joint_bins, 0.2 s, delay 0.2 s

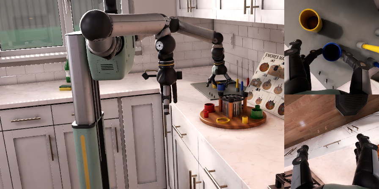R joints 156 74 -146 140 -85 16 59, 338 -357 193, 0 0 -100, 0 100 0, 126, tips 0 -75 145, 23 74 147, 0 74 147, -23 74 147. L joints 99 52 -121 73 -69 -5 -93, 597 526 51, 10 28 -96, 91 -41 -3, 44, tips 0 33 145, 23 -83 143, 0 -29 146, -23 -83 143. Torso joints 825. Base. Camera 455 -1612 573, -16 95 -26, 99 15 -7

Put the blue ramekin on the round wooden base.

128 128 128 128 128 128 128 255 128 128 128 128 128 128 128 128 128 128 128 128 129 114 135 138 119 126 142 59 128 128 128 128 129 129 128 128 128 128 128 128 128 128 128 128
